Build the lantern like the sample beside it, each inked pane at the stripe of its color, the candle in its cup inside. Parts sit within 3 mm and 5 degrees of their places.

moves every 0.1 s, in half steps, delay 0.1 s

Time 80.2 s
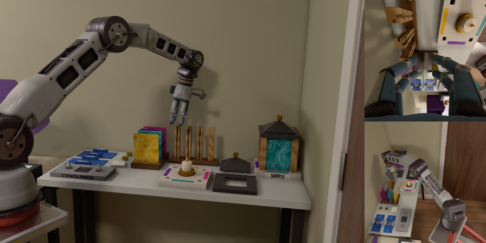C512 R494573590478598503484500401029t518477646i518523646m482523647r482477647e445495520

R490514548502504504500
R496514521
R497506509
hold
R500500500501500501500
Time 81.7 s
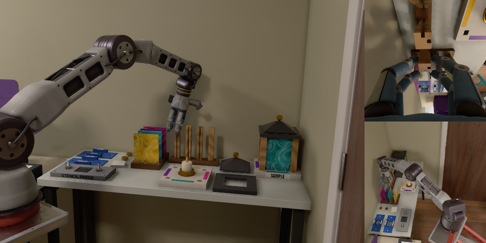C512 R492586602475597504481500402021t518482647i518519647m482519647r482482647e447506528

Rt500502499i500498499m500499499r500501499
Rt500512495i500484493m500485494r500515494
Rt500521489i500469484m500472485r500528485
Rt500527485i500461477m500467479r500533479
Rm500474483r500526483
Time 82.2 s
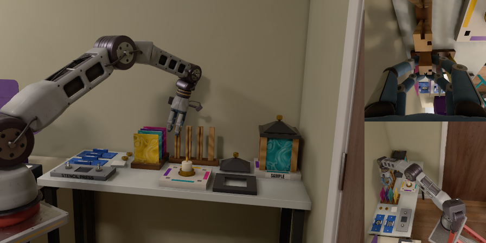C512 R492587602475597505481500402016t518485646i518517646m482506642r482494642e447507528

R500490500t500526486
R500472500
R501462499500494500500
R500466497500484500500
R500476483500466500500
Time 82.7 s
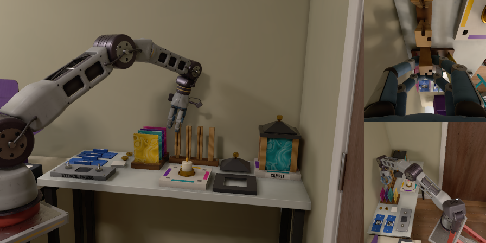C512 R492582602475597504482500402015t518485645i518516646m482505642r482495642e447506528

R499484460500446500500
R500490434500432500500
R499498417497428500500
R499498408497426500500
R500496415499426499500
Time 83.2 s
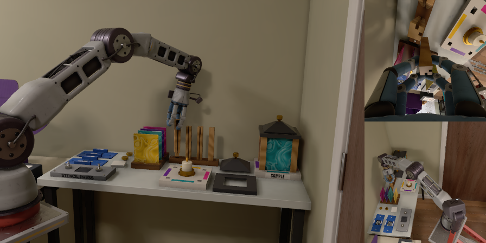C512 R491579590476597493528500404015t518485645i518516646m482505642r482495642e445500524

R502490422500426500500
R504488432500426500500
R505494439497426500500
R505498445499426499500
R506506456499434499500
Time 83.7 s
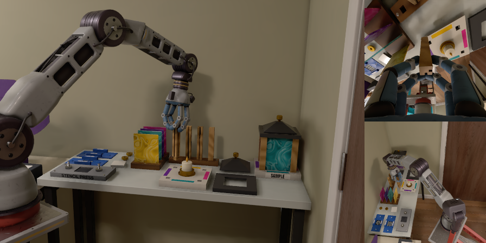C512 R492577570485597480580500440015t518485645i518516646m482505642r482495642e441488516

R503512470499446499500
R501516487497462500500
R500508494
R501502499500496500500
R500500500
